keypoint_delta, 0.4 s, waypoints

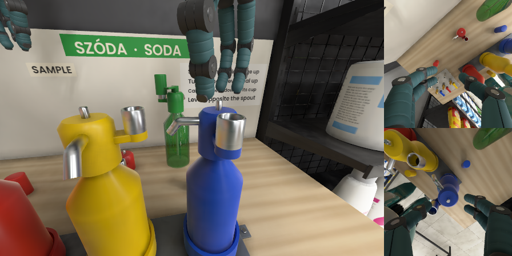R 32 10 167, -1 100 0, 50 1 86, 61, tips 0 -40 145, 12 38 146, -12 39 146. L -339 -61 313, 0 100 -1, 87 0 -49, 40, tips 0 29 145, 12 -28 146, -12 -28 146. Base. Camera 300, 0 37 93, 100 0 0

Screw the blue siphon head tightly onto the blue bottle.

R500500500568500489433500511t500499500i500500500m500500500 L500500500504501498496501502t500500500i500501500m500501500 B500500500
